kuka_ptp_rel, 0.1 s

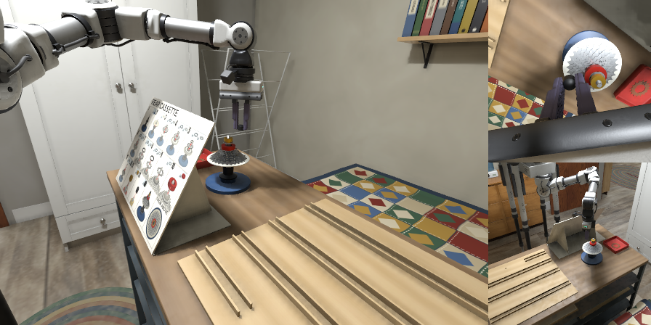R joints -51 109 93 100 71 84 -90, 751 5 213, 0 0 -100, -68 73 -1, 17. Torso joints 686. Base. Camera 345 -548 377, 56 74 -38, 80 -60 3

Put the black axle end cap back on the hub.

PTP_REL {A1 -1.71, A2 -0.37, A3 0.25, A4 0.05, A5 0.41, A6 -0.18, A7 1.70}
GRIP(0.1)
